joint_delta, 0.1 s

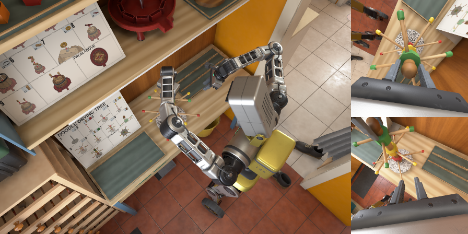R joints 94 61 -77 132 84 -78 -140, 403 -154 318, 42 27 -86, 54 -84 0, 26. L joints 113 3 -113 59 -60 85 148, 526 12 305, 0 0 -100, 99 15 0, 46. Torso joints 488. Base. Camera 41 527 1471, 29 -33 -90, -78 -62 -2

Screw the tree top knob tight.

L500500500501501500508454 B500500500
